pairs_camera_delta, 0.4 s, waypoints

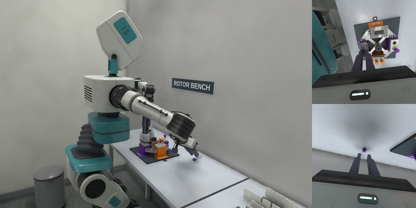R 226 294 1166, 48 63 61, -69 -15 71, 25. L -64 170 1214, -9 99 6, 84 4 54, 11. Base. Camera 1232, 3 -98 -18

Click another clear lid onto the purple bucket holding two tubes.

R: position x=+0 y=+22 z=+3 rotation rx=+0.1 ry=+0.0 rz=-0.4 | L: position x=-1 y=+4 z=+0 grip=-4 | base forward=+0 left=+0 turn_left=+0.0
